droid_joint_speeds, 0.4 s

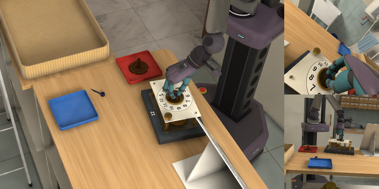R joints -4 34 21 107 -78 39 107, 564 109 121, 2 -4 -100, 91 -41 4, 9, tips 14 33 124, 24 56 125, 6 57 125, -10 43 56, -22 42 50. Torso joints 695. Camera 1488 802 1363, -50 -46 -74, -71 70 4

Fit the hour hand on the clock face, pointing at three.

[0.00, 0.00, 0.00, 0.00, 0.00, 0.00, 0.00, 0.85, -0.002, -0.054, 0.015, 0.006, 0.031, 0.009, 0.002, 0.031, 0.012, 0.000, 0.000, 0.000, 0.000, 0.000, 0.000, 0.000]
